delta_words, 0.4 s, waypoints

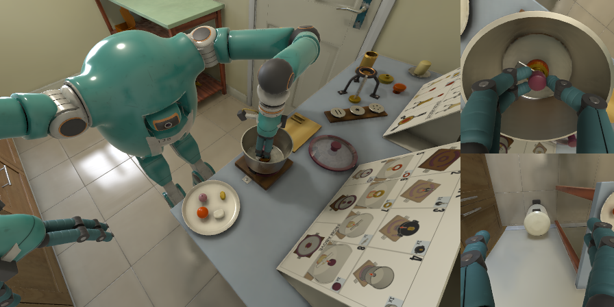R -301 369 67, 0 100 0, 72 0 69, 126, tips 0 -75 146, 12 74 147, -12 74 147. L 82 478 389, 0 100 0, 32 1 95, 18, tips 0 20 145, 12 -15 146, -12 -15 146. Base. Camera 1422, -4 79 62, 100 5 0

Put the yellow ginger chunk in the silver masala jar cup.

R left 1 up 1 tipaway 0 L near 1 ccw 1 open 12t500503500i500493500m500492500 B500500500
